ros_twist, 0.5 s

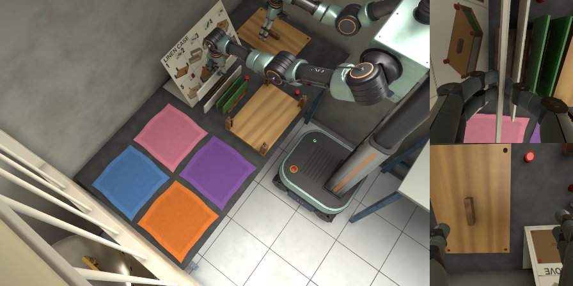R 585 -124 988, 0 0 -100, 0 100 0, 126, tips 0 -75 146, 12 74 147, -12 74 147. L 648 215 962, 0 0 -100, -100 0 0, 2, tips 0 10 145, 12 -9 146, -12 -9 146. Base. Camera 62 920 2368, 25 -28 -93, -79 -62 -2

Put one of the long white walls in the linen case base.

right_twist: {linear: {x: 0.001, y: 0.000, z: -0.001}, angular: {x: 0.00, y: 0.00, z: 0.00}}
right_gripper: {position: 0.126}
right_thumb: {thumb_x: 0.000, thumb_y: 0.000, thumb_z: 0.000}
right_index: {index_x: 0.000, index_y: 0.000, index_z: 0.000}
right_middle: {middle_x: 0.000, middle_y: 0.000, middle_z: 0.000}
left_twist: {linear: {x: -0.118, y: -0.020, z: 0.017}, angular: {x: 0.00, y: 0.00, z: -0.02}}
left_gripper: {position: 0.000}
left_thumb: {thumb_x: 0.000, thumb_y: 0.000, thumb_z: 0.000}
left_index: {index_x: 0.000, index_y: 0.000, index_z: 0.000}
left_middle: {middle_x: 0.000, middle_y: 0.000, middle_z: 0.000}
cmd_vel: {linear: {x: 0.000, y: 0.000}, angular: {z: 0.000}}
